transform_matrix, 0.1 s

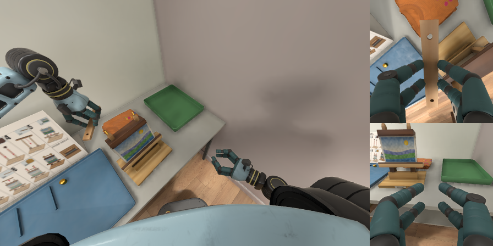R 297 -184 166, 71 67 -21, 68 -73 0, 22, tips 19 -19 131, 19 19 131, -19 19 131, -19 -19 131. L 471 297 318, 2 -1 -100, -3 -100 1, 19, tips 19 16 131, 19 -19 131, -19 -17 131, -19 18 131. Base. Camera 124 -12 696, 58 -10 -81, -17 -99 0
right matrix: 0.159 0.683 0.713 0.297 0.144 -0.731 0.668 -0.184 0.977 -0.003 -0.214 0.166; gripper: 0.022; thumb: 0.019 -0.019 0.131; index: 0.019 0.019 0.131; middle: -0.019 0.019 0.131; ring: -0.019 -0.019 0.131
left matrix: 0.999 -0.033 0.018 0.471 -0.033 -0.999 -0.006 0.297 0.018 0.006 -1.000 0.318; gripper: 0.019; thumb: 0.019 0.016 0.131; index: 0.019 -0.019 0.131; middle: -0.019 -0.017 0.131; ring: -0.019 0.018 0.131
base: 0.000 0.000 0.000

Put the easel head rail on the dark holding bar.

right matrix: 0.158 0.683 0.713 0.297 0.145 -0.730 0.668 -0.184 0.977 -0.002 -0.214 0.166; index: 0.019 0.019 0.132
left matrix: 0.882 -0.470 -0.043 0.473 -0.471 -0.872 -0.133 0.255 0.025 0.137 -0.990 0.347; gripper: 0.004; thumb: 0.019 0.005 0.127; index: 0.019 -0.001 0.125; middle: -0.019 -0.001 0.125; ring: -0.019 0.003 0.125
